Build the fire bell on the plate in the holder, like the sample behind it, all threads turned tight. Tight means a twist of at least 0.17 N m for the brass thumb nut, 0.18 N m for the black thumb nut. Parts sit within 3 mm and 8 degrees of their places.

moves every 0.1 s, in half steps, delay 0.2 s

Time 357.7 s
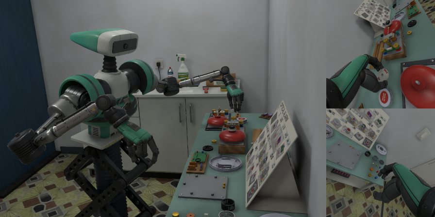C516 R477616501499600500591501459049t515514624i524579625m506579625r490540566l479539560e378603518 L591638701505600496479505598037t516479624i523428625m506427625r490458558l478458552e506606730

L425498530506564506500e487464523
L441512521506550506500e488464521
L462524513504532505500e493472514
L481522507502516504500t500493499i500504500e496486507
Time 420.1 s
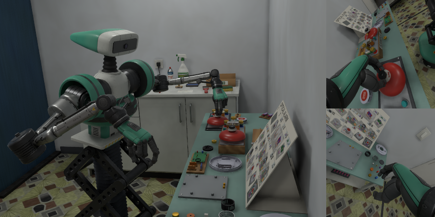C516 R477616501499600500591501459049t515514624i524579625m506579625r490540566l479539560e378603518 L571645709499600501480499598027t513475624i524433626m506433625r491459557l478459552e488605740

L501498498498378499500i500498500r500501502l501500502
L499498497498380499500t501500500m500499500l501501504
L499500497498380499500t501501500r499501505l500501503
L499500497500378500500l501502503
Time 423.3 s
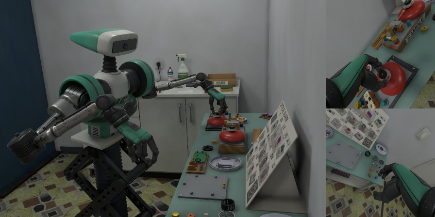C516 R477616501499600500591501459049t515514624i524579625m506579625r490540566l479539560e378603518 L571644709499600501409499542033t516477625i524429626m506429625r491460560l478460555e470613741

L502500497500376500500t499494500i499505500m500504500r499500505l501501504e549490499
L504502498502376501500i499506500
L502500501503392499500t500494500i500506500m500505500
L501498503503434499500t501499500i500506500m500505500r500500501l500500501
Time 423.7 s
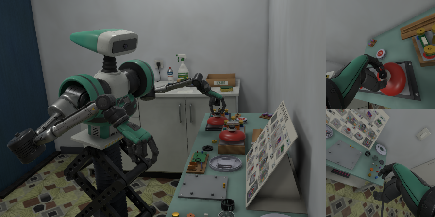C516 R477616501499600500591500459049t515514624i524579625m506579625r490540566l479539560e378603518 L571644708499600499409499460029t515475625i524431626m506431625r490460564l479461558e478612740

L499500502502492501500i500501499m500505500
L499502502501556503500t501494498i500502499m500501499e457508507
L497502501501602503500t501488497i499503499m500502499r500499498l500500498
L496500502502622501500t500484496i499506499m500504498r500500497l501500497
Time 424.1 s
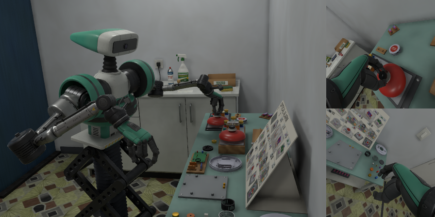C516 R477616501499600500591501459049t515514624i524579625m506579625r490540566l479539560e378603518 L571644708500600500425500433024t515474625i524435625m506435626r490460566l479461560e480612740

L499500502500624500500i499507498
L501500503500622500500t499487497i499508498m500506498r500500497l501499497
L501500503500620500500t499488497r500500497
L501500503498622499500l500500498
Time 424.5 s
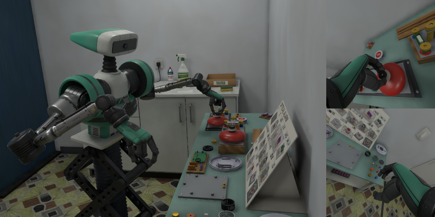C516 R477616501499600500591500459049t515514624i524579625m506579625r490540566l479539560e378603518 L570644708498600501400498510022t516471624i524435625m506434625r490460563l479461557e470613741

L502500501497624501500r500500497l500500498
L502500501497626501500
L502500501500626500500t499488496r500499497l500499498
L503500499500628500500e605420490
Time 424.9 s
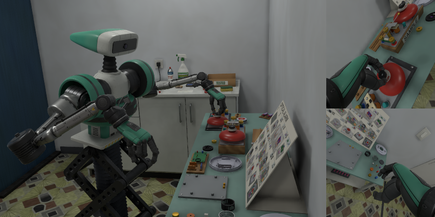C516 R477616501499600500591500459049t515514624i524579625m506579625r490540566l479539560e378603518 L571644709499600501441499581022t515471625i524435625m506434625r490460560l479460554e480608742

L502500501499612502500
L501498503499568502500r500499499l500499498
hold
hold
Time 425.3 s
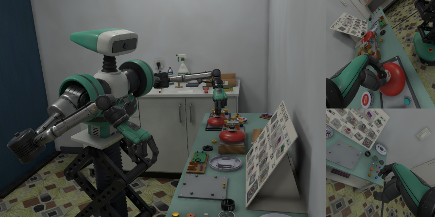C516 R477616501499600500591500459049t515514624i524579625m506579625r490540566l479539560e378603518 L571644709500600501511499599022t515472624i524436625m506435625r490459558l478459553e495596740

Lt498487497r500499499
hold
Lt499489497i499506498
L500498500500502500500t500495499i500502499m500503499
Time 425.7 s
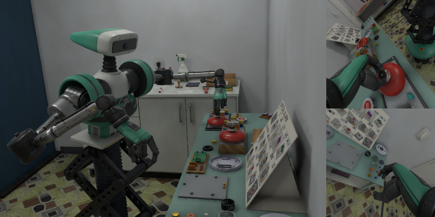C516 R477616501499600500591501459049t515514624i524579625m506579625r490540566l479539560e378603518 L571644709500600500521500598022t514471624i524435625m506434625r490458557l478459551e498594739

Lt501500500i500499500m500501500r500501501
L501500498500470500500t501501500m500499500
L501500498500422500500t500502500i500498500m500498500e433564513
L497500501500388500500t500502500i500498500m500497500
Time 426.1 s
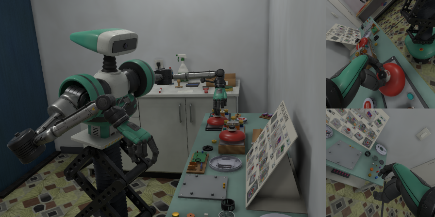C516 R477616501499600500591501459049t515514624i524579625m506579625r490540566l479539560e378603518 L571644709500600500522500598023t514472625i524435625m506434626r490458556l478459551e498594739

L496498502500376500500t500503500i500496500m500496500
L499498502500376500500i500496500r500500501l500500501e406546507
L500498500500380500500r500501502l500501503
L498500499500382500500i499499500r500501506l501503504
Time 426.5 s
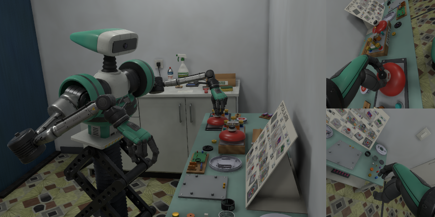C516 R477616501499600500591501459049t515514624i524579625m506579625r490540566l479539560e378603518 L571645709499600501457499590029t514475625i524432625m506430626r490459557l478459551e482607741

L499498497500382500500t501501500l501502505e463536487
L499500497500380500500r500500503l500501503
L502500497500378500500r500500502l500500502
L501502498500376500500t500494500i500505500m500505500r500500503l500500503
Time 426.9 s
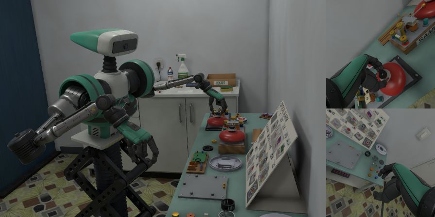C516 R477616501499600500591500459049t515514624i524579625m506579625r490540566l479539560e378603517 L570644709499600500404498529033t514477625i524429625m506429626r491460562l479461555e470613741

L501500498502374501500
L502500501503400499500i500505500m500506500
L501498503504444501500t500495500m500501500
L499500502501506503500t501495499m500503499
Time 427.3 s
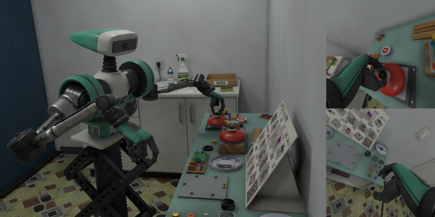C516 R477616501499600500591501459049t515514624i524579625m506579625r490540566l479539560e378603518 L571644708500600499421499438025t515473625i524433626m506432626r491460565l478461559e482613739

L497502501501568503500t502489497i500503499m500504498r500500497l501499498
L498502503501608503500t502486496i499506498m500506497e421514510
L498500503500622500500t500488496l501499497
L501500503500624500500t499488496i499507498m500507498r500500497
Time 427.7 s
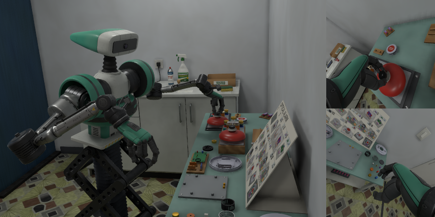C516 R477616501499600500591501459049t515514624i524579625m506579625r490540566l479539560e378603518 L571644708499600500412499452022t516471624i524434625m506434625r491460564l479461558e476615739

L501500503499622497500t498488497l500500498
L501500503498622499500r499500497l500500498
L501500503498622499500
L502500501500624500500r500500497l500499498
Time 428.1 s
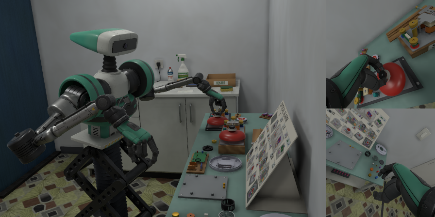C516 R477616501499600500591501459049t515514624i524579625m506579625r490540566l479539560e378603518 L571644708498600501403498524022t517470624i524434625m507434625r491460561l479460556e470614740

L502500501498626499500
L502500501499626502500
L501500498499626502500r500499498l500499498
L502498501499606502500t499493498i500504499m500504499r500499499l500500499e593414487
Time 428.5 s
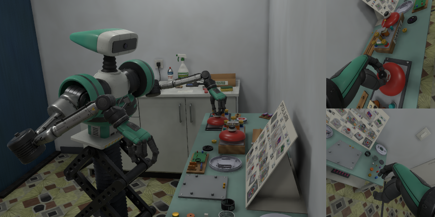C516 R477616501499600500591500459049t515514624i524579625m506579625r490540566l479539560e378603518 L571644709500600501464499593022t516470624i524434625m507434625r490460558l479459553e486606741

L501498503499562502500t500499500i500499500m500499500r500500501l500500501
L500500500500500500500t500501500i500498500
L498500499500436500500i500498500m500498500e447554511
L497500501500394500500t500501500i500498500m500498500
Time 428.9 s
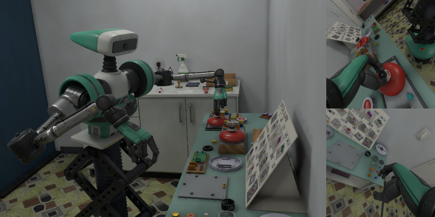C516 R477616501499600500591501459049t515514624i524579625m506579625r490540566l479539560e378603518 L571644709500600501522499597023t517472625i524434625m507433626r491459558l478459553e497596739

L498498503500378500500t500501500i500497500m500497500
L499498502498376499500t501503500i500497500m500497500e403556505
L498498499498376499500t500504500i500499500l500501500
L498498499500376500500i500499500r500500503l501502503
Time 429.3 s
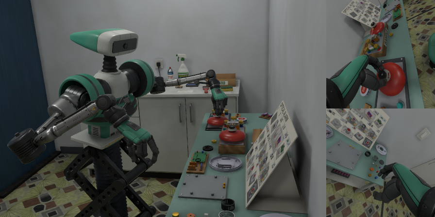C516 R477616501499600500591500459049t515514624i524579625m506579625r490540566l479539560e378603518 L571645709499600501453499588028t516474625i524431625m507430625r491460559l478459553e479610741

L499498497500378500500t499502500r500500504
L499500497501380498500r500501504l500501504
L501500498501380498500l500500503
L502500497500376500500t499494500i500504501m500505500r499500504l500500503
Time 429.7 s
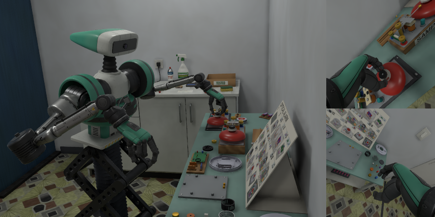C516 R477616501499600500591501459049t515514624i524579625m506579625r490540566l479539560e378603518 L570644709498600500405498532033t516477625i524429625m507429626r491460561l479461556e470613741

L502500497500376500500i500504501
L503500499503392499500t499494500i500505500m500506500e585472494
L501498503503434499500t500495500i500506500m500506500
L499498502502492501500t501495499i499504499m500503499
